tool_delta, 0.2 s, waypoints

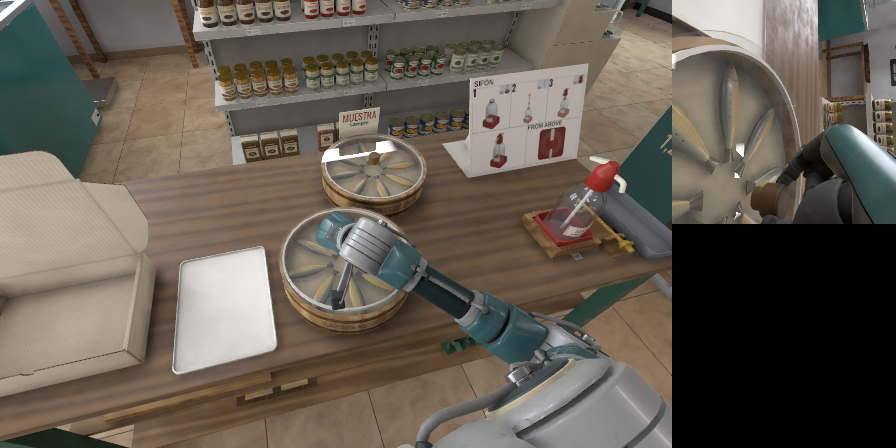R 20 581 437, 33 82 46, -85 5 52, 15, tips 15 26 125, 16 66 125, 7 45 63, -10 43 56, -22 41 51. Base. Camera 1497, 0 76 65, 100 0 0

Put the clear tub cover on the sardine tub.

R503502503498497501485t502520494i502483494m500500500r500500500l501499501 B500500500
